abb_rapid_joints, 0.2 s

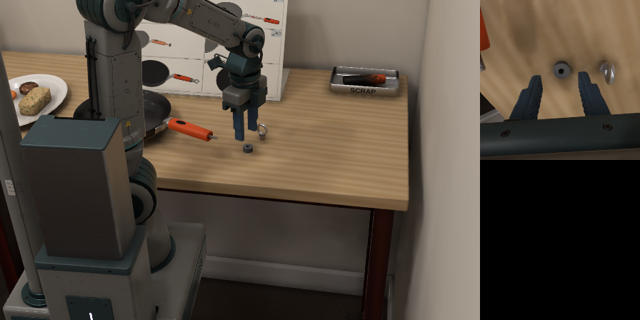R joints 77 -2 39 127 2 55 78, 328 -203 916, 0 0 -100, 89 -45 0, 41. Torso joints 380. Base. Camera -997 -391 1723, 82 13 -55, 13 -99 -3
MoveAbsJ [76.6,-1.7,38.7,126.7,1.6,54.7,78.1], vmax, fine, tool0;
g_MoveTo 41.0;
Set_torso [380.0];
Set_base [0.0,0.0,0.0];

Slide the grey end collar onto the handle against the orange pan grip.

MoveAbsJ [76.5,-1.0,38.6,127.2,0.8,53.3,78.6], vmax, fine, tool0;
